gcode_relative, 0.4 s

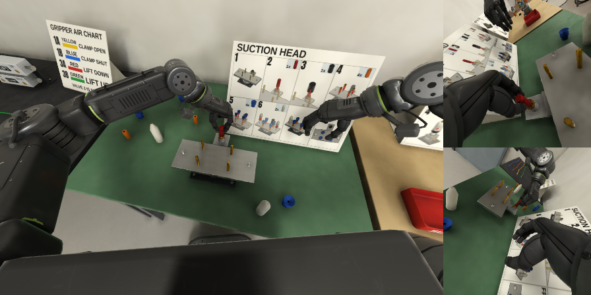R 377 -282 157, 0 0 -100, 46 89 0, 38, tips 13 14 104, 20 64 106, 5 65 105, -8 34 55, -18 33 50. L 463 -28 98, -5 -1 -100, -8 100 0, 9, tips 12 -26 105, 20 -49 106, 6 -45 105, -8 -34 51, -18 -34 46. Base. Camera 123 -6 506, 54 -3 -84, -7 -100 0

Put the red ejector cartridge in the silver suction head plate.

T1 G91 G1 X0.0 Y0.0 Z0.0 A0.0 B0.0 C0.0 S37.9
T2 G91 G1 X0.1 Y0.1 Z-20.3 A0.0 B0.0 C0.0 S0.0
T2 M100 (thumb) 0.5 1.0 0.3
T2 M100 (index) 0.5 -1.1 0.6
